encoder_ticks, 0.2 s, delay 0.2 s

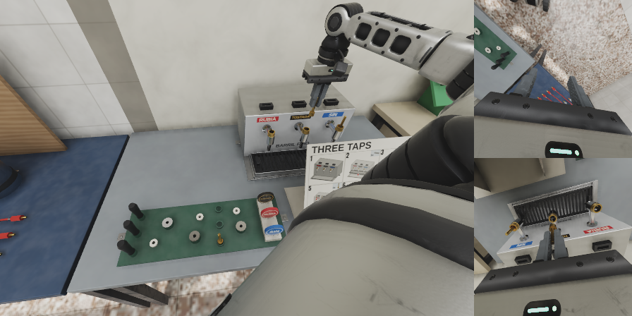R joints 99 95 -94 86 89 -95 26, 328 -581 1039, 0 0 -100, 57 82 0, 7. L joints 116 79 -89 121 109 -110 46, 320 330 1159, 1 0 -100, 0 100 0, 61. Torso joints 474. Base. Head -42 47. Camera 99 -53 1346, 51 -45 -73, -66 -75 0
3176,3124,974,3029,3062,972,2348,7,3371,2943,1040,3429,3290,798,2571,61,474,0,0,2048,1575,2583

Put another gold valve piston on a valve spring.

3137,3126,941,3031,3069,1042,2349,0,3371,2944,1040,3429,3290,798,2571,61,474,0,0,2048,1576,2583
